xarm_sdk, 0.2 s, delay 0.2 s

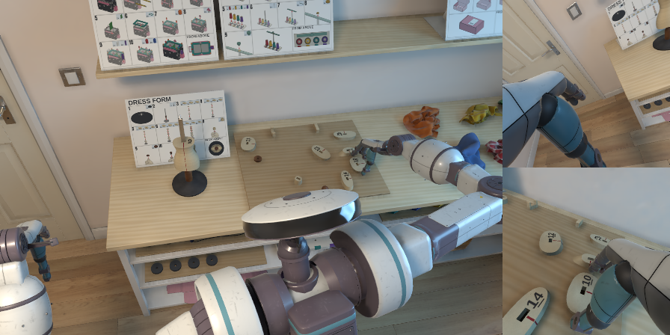R 682 -637 832, 6 29 -95, 99 -17 1, 62, tips 22 6 153, 22 122 155, 8 55 93. L 503 597 1106, 0 0 -100, -100 0 0, 119, tips 22 14 152, 30 -130 154, 6 -130 154. Base. Camera -305 301 2150, 63 -27 -73, -38 -92 1
right.set_servo_cartesian([681.8, -637.1, 831.6, 179.5, -17.4, 80.2])
right.set_gripper_position(444)
right.move_thumb(21.5, 5.7, 153.5)
right.move_index(21.6, 121.9, 155.1)
right.move_middle(7.9, 54.7, 92.8)
left.set_servo_cartesian([502.8, 596.7, 1105.9, -179.9, -0.2, -90.1])
left.set_gripper_position(850)
left.move_thumb(21.5, 13.7, 151.9)
left.move_index(29.9, -129.7, 153.6)
left.move_middle(5.8, -130.2, 154.5)
base.move(0.0, 0.0, 0.0)

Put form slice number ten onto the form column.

right.set_servo_cartesian([681.7, -637.1, 831.9, 179.5, -17.4, 80.2])
right.set_gripper_position(415)
right.move_thumb(21.6, 9.4, 153.5)
right.move_index(21.5, 124.1, 154.9)
right.move_middle(7.9, 54.7, 92.7)
left.set_servo_cartesian([502.9, 596.8, 1105.8, -179.9, -0.1, -90.1])
